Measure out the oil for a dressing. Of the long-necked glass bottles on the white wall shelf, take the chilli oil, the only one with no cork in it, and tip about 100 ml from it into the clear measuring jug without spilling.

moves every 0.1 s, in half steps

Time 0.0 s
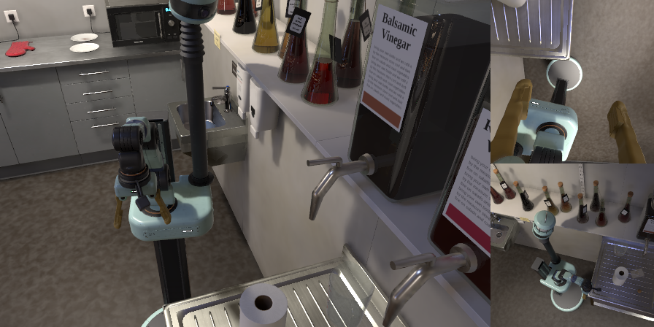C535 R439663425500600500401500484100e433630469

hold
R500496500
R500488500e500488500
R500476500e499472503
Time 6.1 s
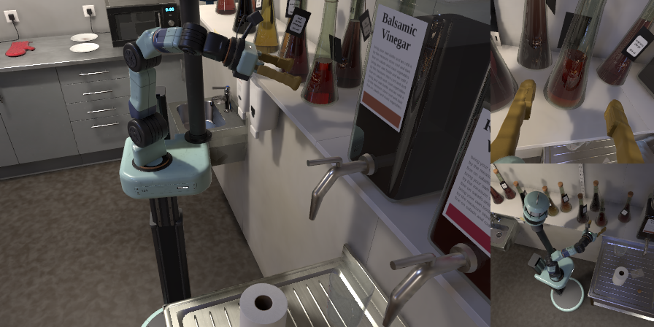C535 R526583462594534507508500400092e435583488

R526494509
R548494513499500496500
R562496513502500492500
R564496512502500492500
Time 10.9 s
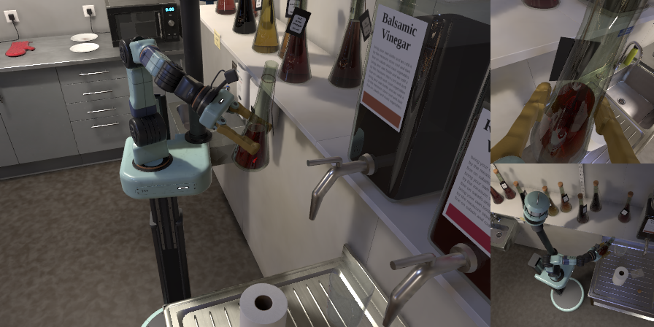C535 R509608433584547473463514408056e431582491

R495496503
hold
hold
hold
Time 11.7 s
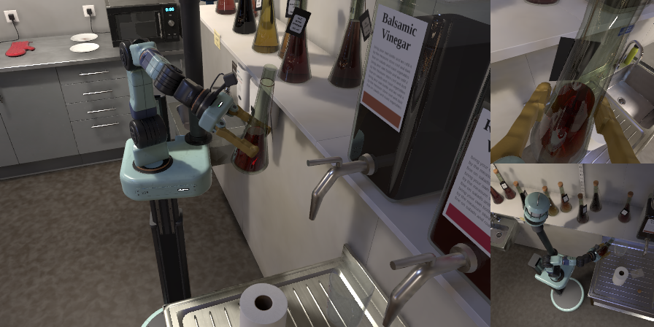C535 R508611433584547473463514408056e430585492

R498550501e498542501
R497548502e498542501
R497540502e498542501
R497536502e500542500
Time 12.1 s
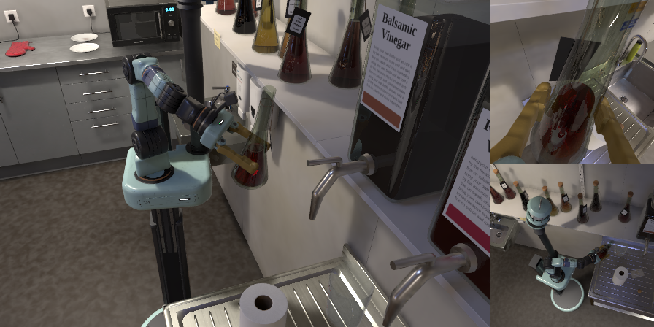C535 R508621433584547473463514408056e430594492

R497536502e500542500
R497540502e500542500
R496540501e498542501
R496538501e500542500
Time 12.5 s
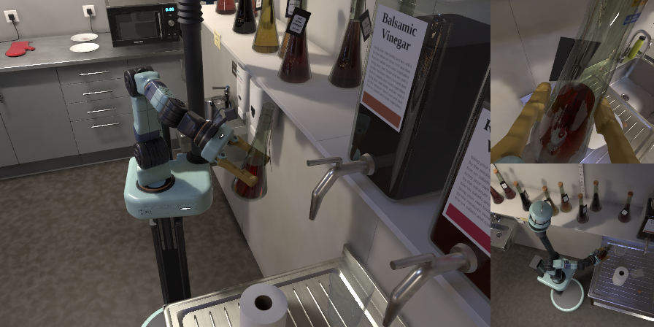C535 R508629433584547473463514408056e430603492

R497536502e500542500
R497534502e500542500
R497528502e500542500
R498516501e500530500
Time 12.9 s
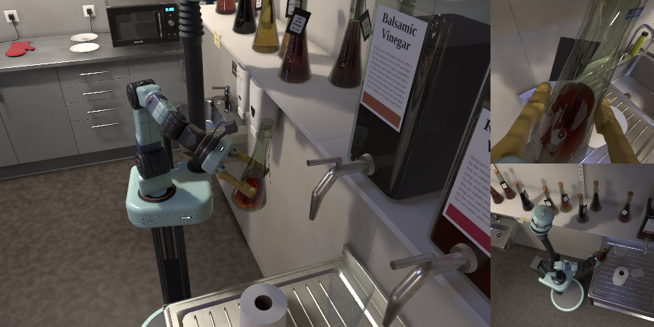C535 R508638433584547473463514408056e430612492

hold
hold
hold
hold
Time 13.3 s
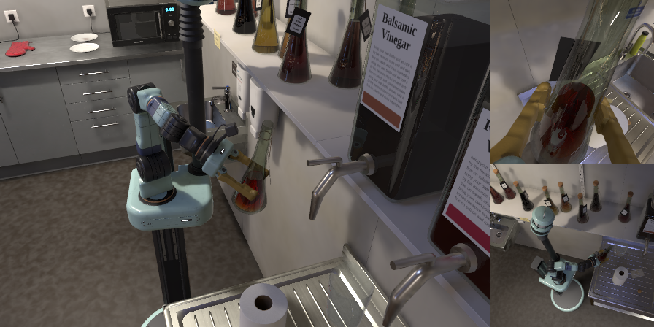C535 R508639433584547473463514408056e430613492

hold
R499504503503500501500
R502514503508498502500
R510530508516496506500
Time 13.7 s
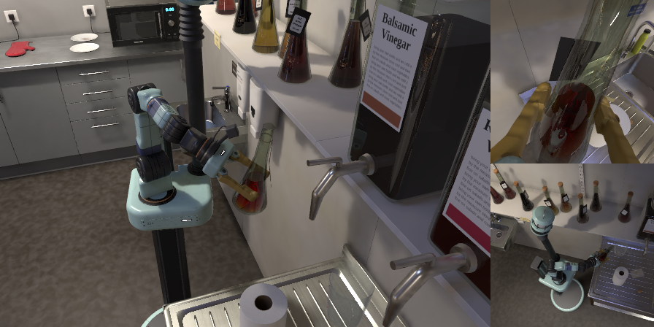C535 R509641433584548475463517409056e431613491

R518546512521496510500
R528560517527494511500
R536570524531492510500
R542574530532492512500
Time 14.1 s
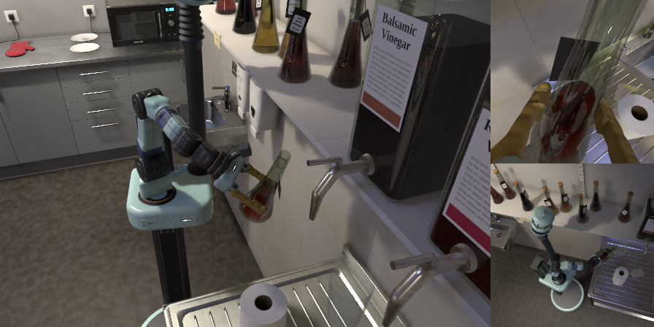C535 R515653436581558489465531411056e437614484

R545574534532492512500
R549572539532490512500
R549572544531490510500
R552572547530492509500
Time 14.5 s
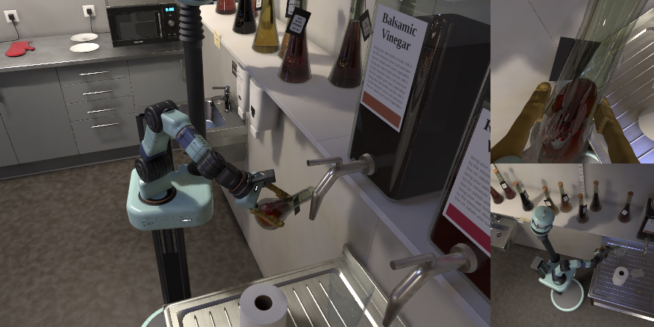C535 R526670444576565509468548419056e447619475

R554570550530492509500
R553568553528492510500
R552568554527492508500
R550568556529492507500
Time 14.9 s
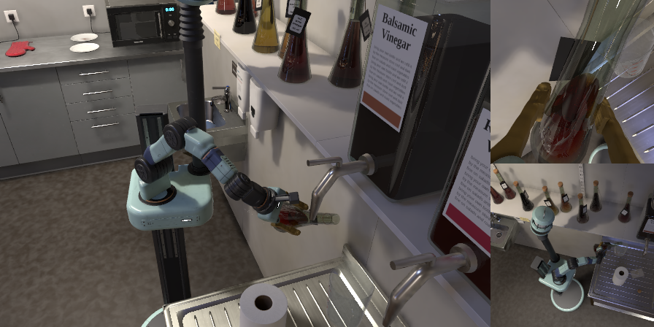C535 R539686455570566527468562429056e460628469

R548568557529494507500
R542570558527496508500
R537570557527500508500
R525562548527504511500
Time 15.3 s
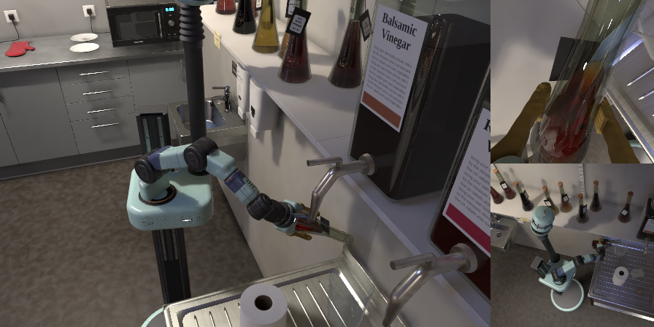C535 R549702467566563542466574442056e471642466

R515550536525508512500
R509524523521510510500
R507502514518510509500
R504490509514508507500
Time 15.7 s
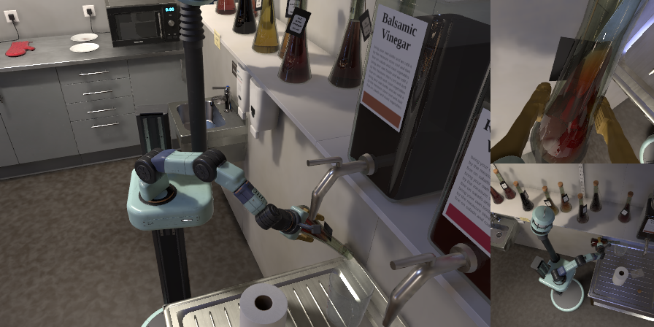C535 R553709473564560548457579457056e475649467

R503490508513506505500
R502492506509504503500
R501494502504504502500
R498496501
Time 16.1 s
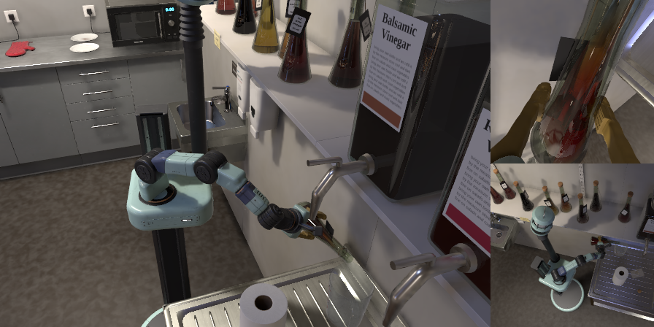C535 R554708474564559549453581464056e476650467

hold
hold
hold
hold
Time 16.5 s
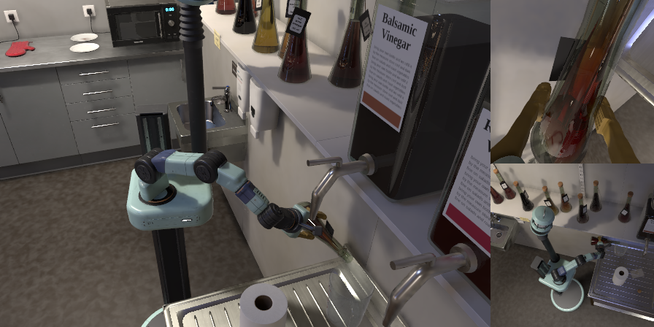C535 R554708474564559549453581464056e476650467

hold
R496494498
hold
R497494499502500499500
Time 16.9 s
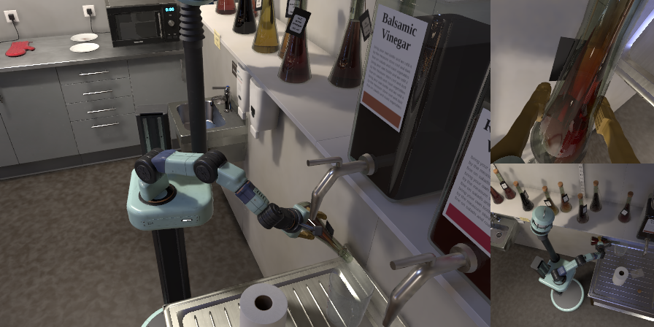C535 R554708474564559549453581464056e476650467

R497496499
hold
hold
hold
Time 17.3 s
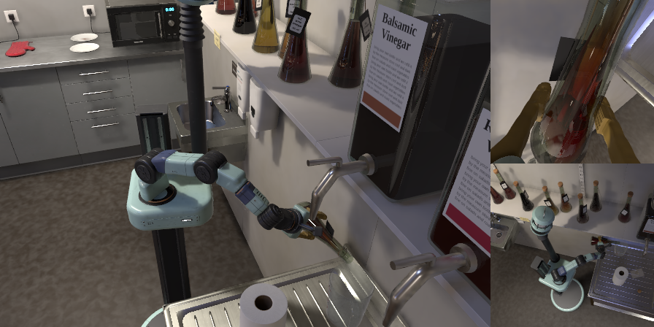C535 R554708474564559550453581464056e476651467

hold
hold
hold
hold
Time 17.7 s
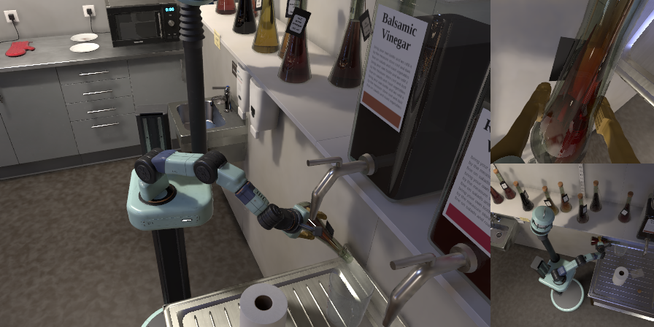C535 R554708474564559550453581464056e476651467

R501492497503502501500
R507488495505504504500
R508488497508506504500
R507490503511506505500
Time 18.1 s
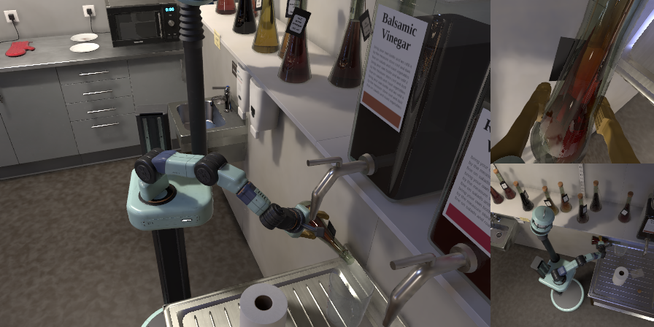C535 R555707473564559550451581467056e476652466

R505492504509506503500
R502494503508504502500
R501494502506502501500
R501492502506502501500
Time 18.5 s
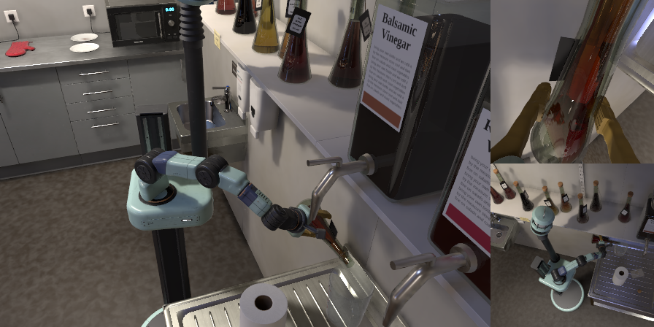C535 R557706474564557552448582475056e477654466

R501492502506504501500
R501494502507504503500
R503494501507504503500
R503492501506502501500
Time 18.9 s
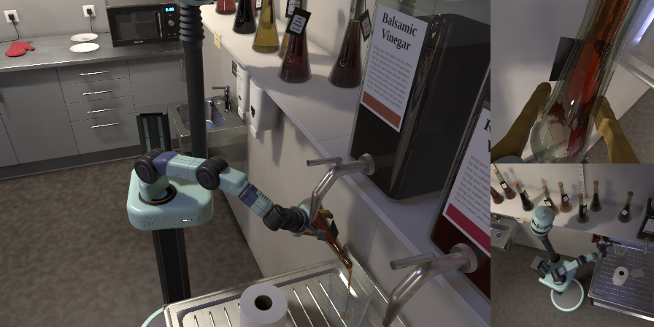C535 R558706474565555552446582480056e477656466

R500492500503502501500
hold
hold
hold
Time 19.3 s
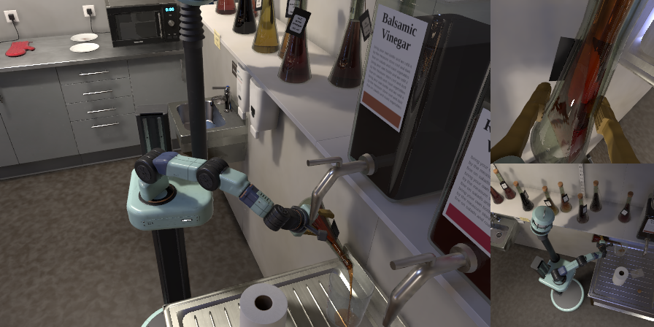C535 R558705474565555553445582482056e477656466

hold
hold
hold
hold
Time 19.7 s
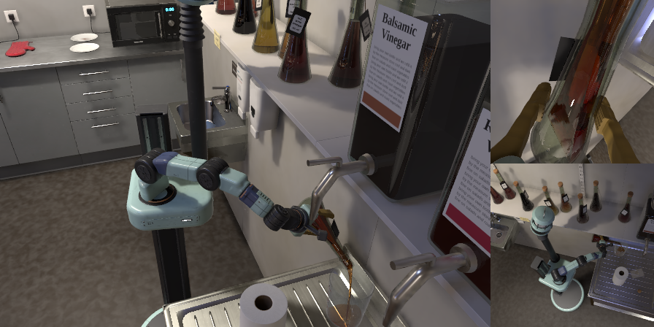C535 R558705474565555553445582482056e477656466

hold
hold
hold
hold
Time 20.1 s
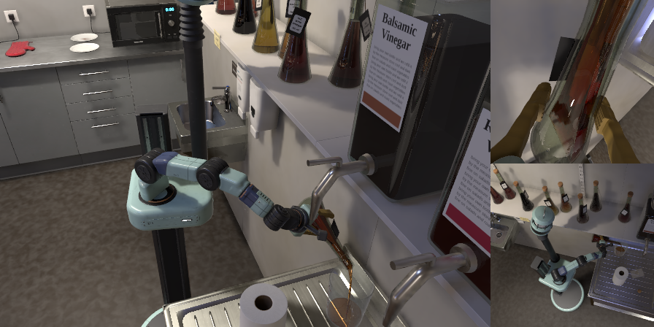C535 R558705474565555553445582482056e477656466

hold
hold
hold
hold
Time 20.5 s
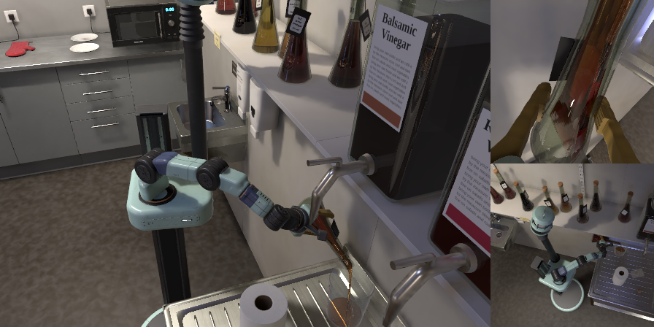C535 R558705474565555553445582482056e477656466

hold
hold
hold
hold
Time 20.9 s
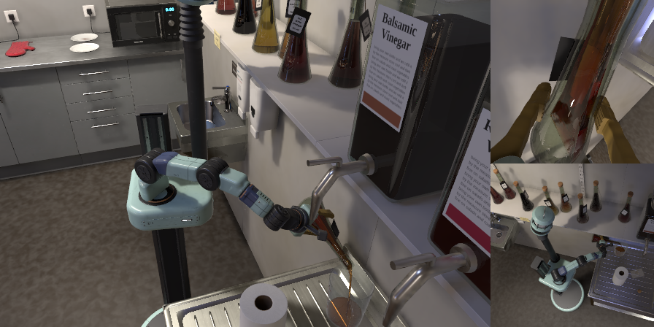C535 R558705474565555553445582482056e477656466

hold
hold
hold
hold
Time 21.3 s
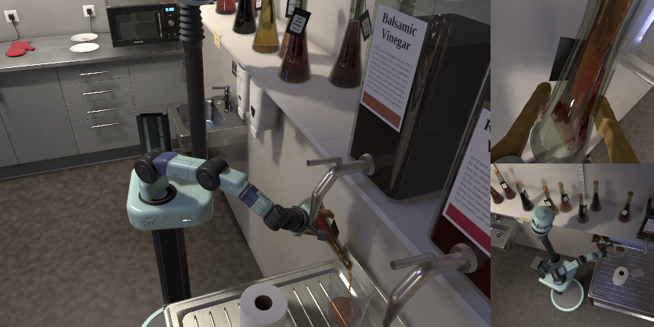C535 R558705474565555553445582482056e477656466

hold
hold
hold
hold
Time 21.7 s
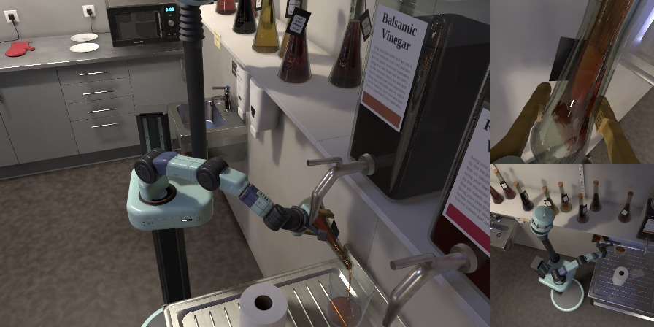C535 R558705474565555553445582482056e477656466

hold
hold
R493498500496498498500
R490500500492496496500
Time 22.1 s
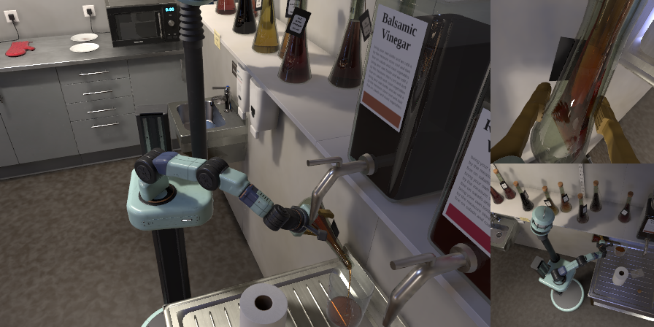C535 R558706474565555552446582481056e477655466

R485502496484492494500
R479504490477488491500
R477506487473484489500
R476504482472482488500
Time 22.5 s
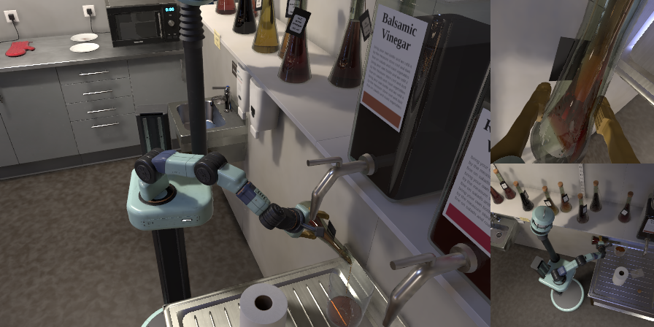C535 R555707472564559549453581464056e476651466

R477486477471484486500
R477466470471486486500
R471446461472490488500
R462430455473496489500
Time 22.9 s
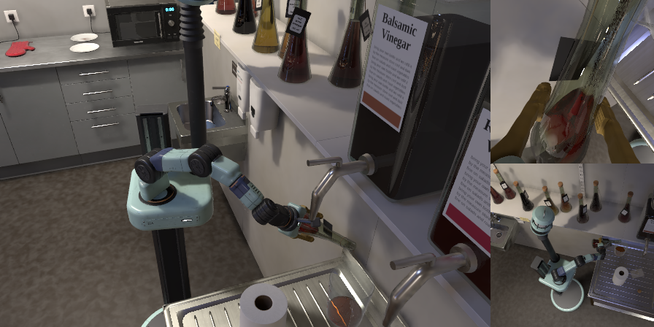C535 R550702466565563542466575443056e472643466

R453422449473502489500
R446422445473504492500
R441422446473506492500
R440422447473508492500
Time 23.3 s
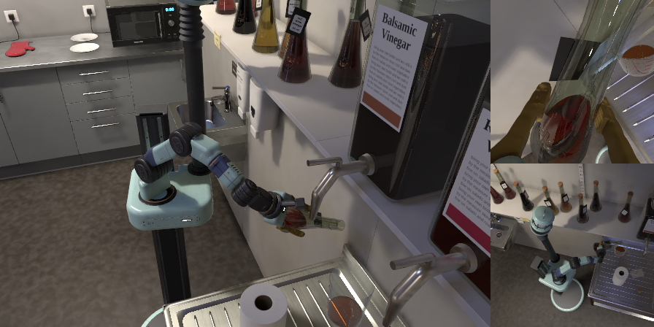C535 R539686455571565527469563429056e460629468

R438422448471508493500
R437422451471508493500
R438422452470508491500
R441420456470510489500
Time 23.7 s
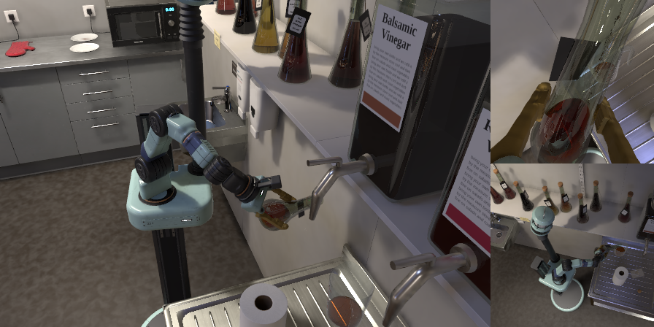C535 R526670444576565509468548419056e447619475

R443418459468510488500
R444418463468510488500
R450418469468510488500
R455418473468510488500
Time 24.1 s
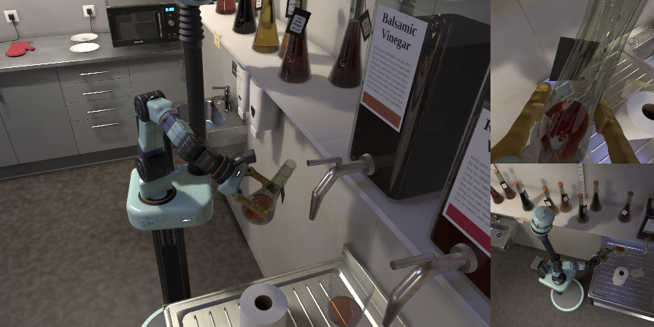C535 R515653436581558489466531411056e436614484

R462426480470508489500
R472438488473506489500
R483456492481504494500
R489472495489504495500
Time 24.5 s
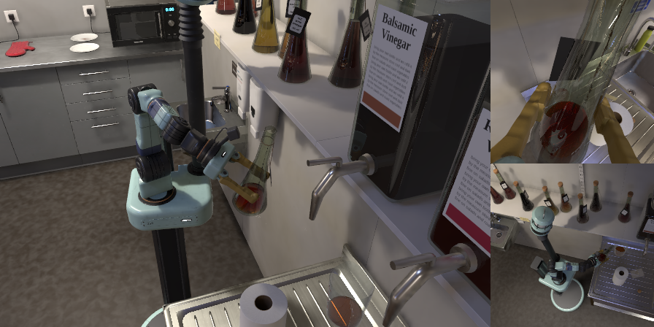C535 R509641433583549475463516408056e431613491

R493484497
R497492499499500498500
R498496501
hold
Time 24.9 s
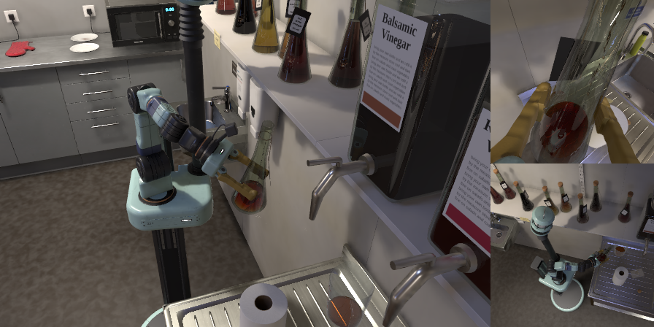C535 R508639433584547473463514408056e431613491

hold
hold
hold
hold
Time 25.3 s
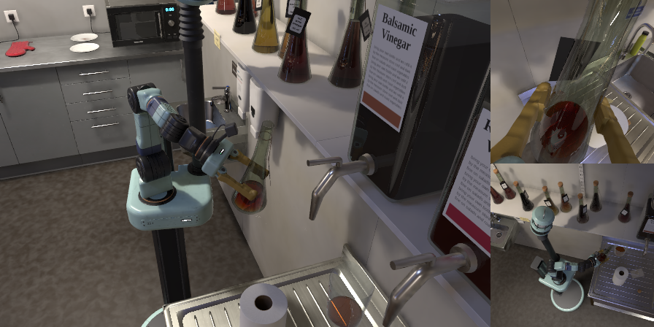C535 R508639433584547473463514408056e431613491

hold
hold
R497490502e498492501
R497476502e498480501
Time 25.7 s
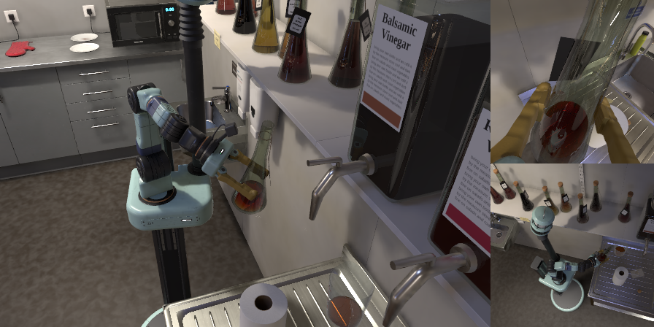C535 R508639433584547473463514408056e431613491

R498462501e500466500
R498450501e500458500
R497444502e500456500
R496446501e498458501
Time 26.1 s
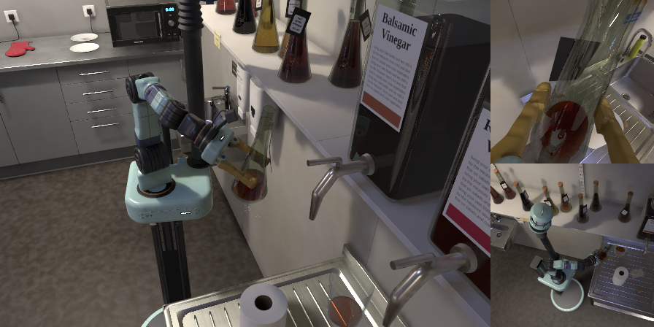C535 R508631433584547473463515408056e431605491

R497452499e500458500
R498458501e500458500
R498458501e498458501
R497456502e498458501
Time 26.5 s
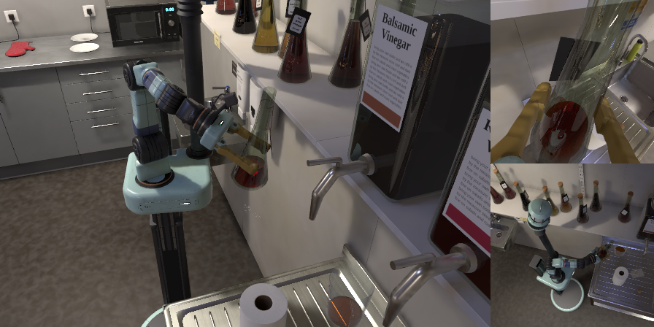C535 R508620433584547473463514408056e431596491

R497456502e498458501
R497456502e498458501
R497456502e498458501
R498462501e498458501
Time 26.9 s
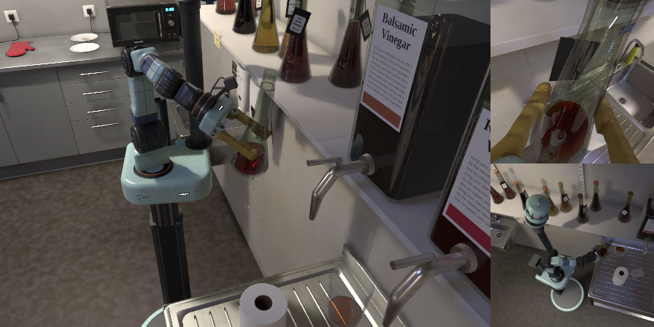C535 R508611433584547473463514408056e431587491

R498474501e498464501
hold
hold
hold
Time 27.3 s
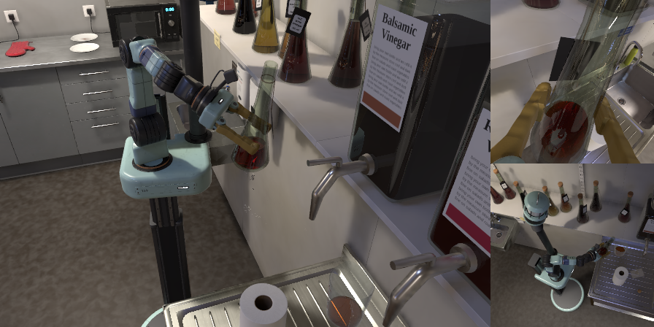C535 R508608433584547473463514408056e431582491

hold
hold
R497488502496500498500
R497474502491502497500
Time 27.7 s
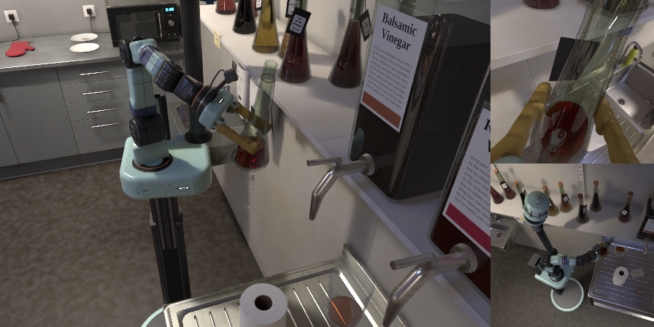C535 R508607433584547473463514408056e430582492

R496452505486502493500
R496428508480500489500
R492410517478494486500
R494400526480490482500
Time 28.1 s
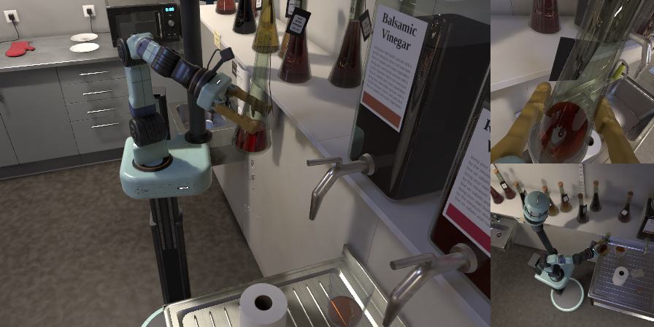C535 R508594435587537468464504407056e428583495

R503402537486482483500
R520412544489474488500
R547434548494470492500
R570456549498470497500
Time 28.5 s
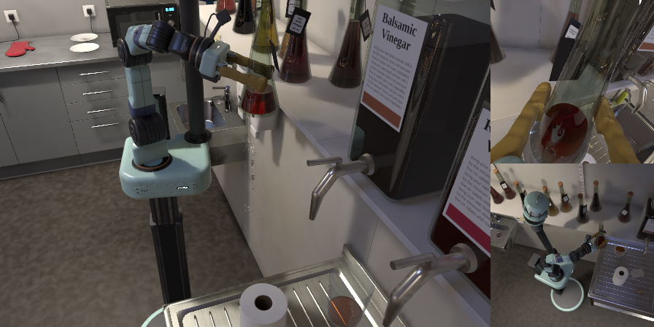C535 R512576443594527480480499402056e430582492

R585476551500472500500
R591492552503476501500
R588504554503478501500
R580510557502482499500
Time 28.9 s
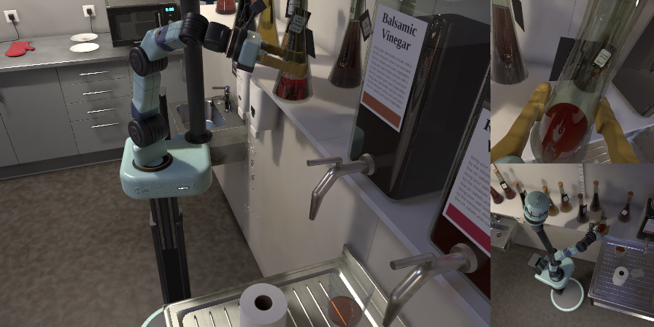C535 R531574454596528498498499400056e441584483

R565514553502486499500
R548516545502490499500
R533518534500492500500
R521518524500494500500
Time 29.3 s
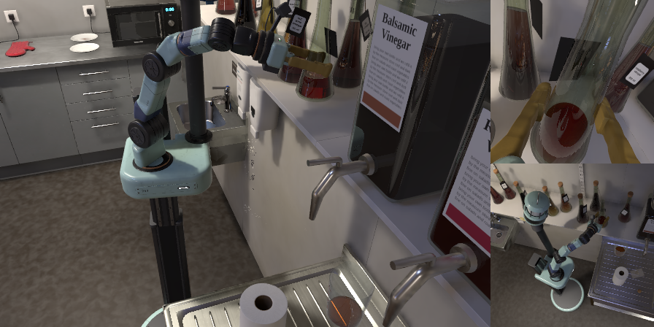C535 R543578463596528506506500400056e448586482

R513518515
R504516509501498502500
R499510506
hold
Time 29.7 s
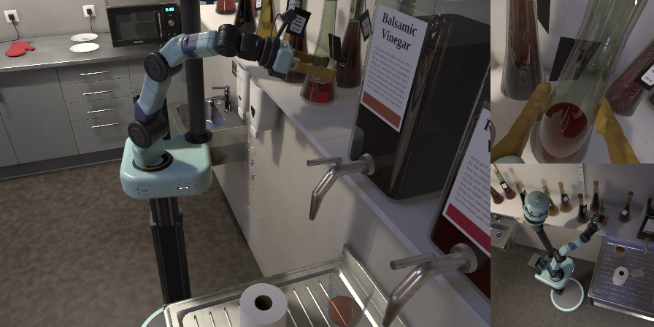C535 R546581465596528508508500400056e448586482

R497500502
hold
hold
hold
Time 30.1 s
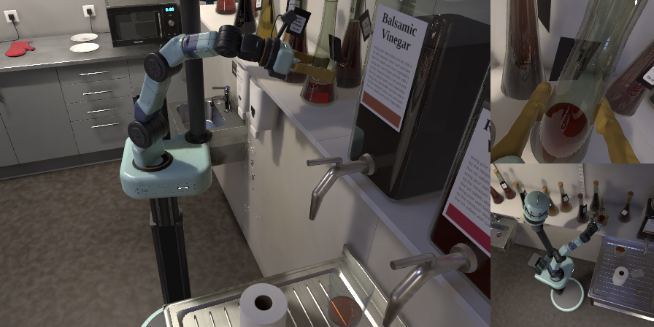C535 R546582466596528508508500400056e448586483

R497498499500500500536
hold
hold
R496498501
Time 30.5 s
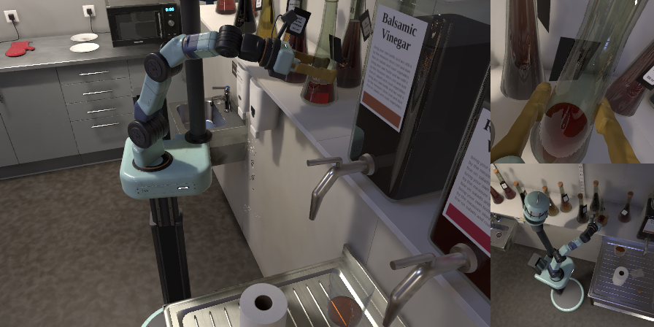C535 R546582465596528508508500400056e448586482

hold
R497502499500500500500
hold
hold
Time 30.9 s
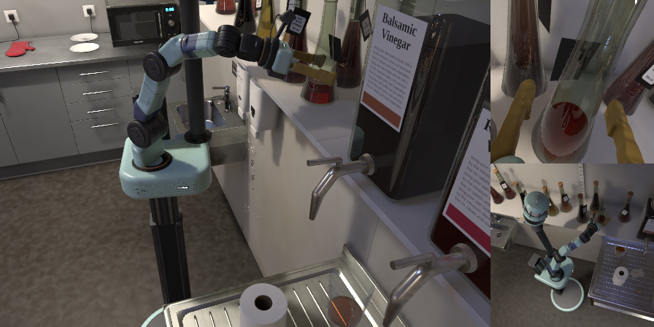C535 R546582465596528508508500400092e448586483

R497500499
R487498499
R472498498
R454496497
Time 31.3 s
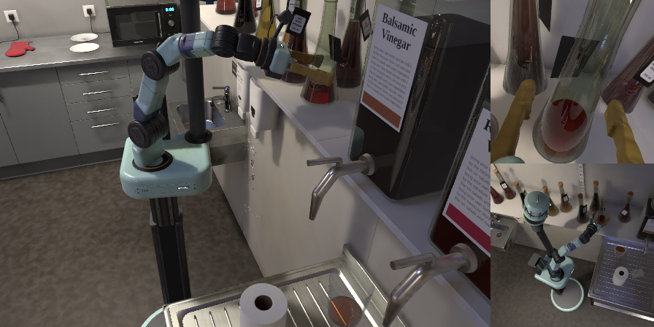C535 R543581465596528508508500400092e446585483

R442494496
R433490495
R436490495
R443492495
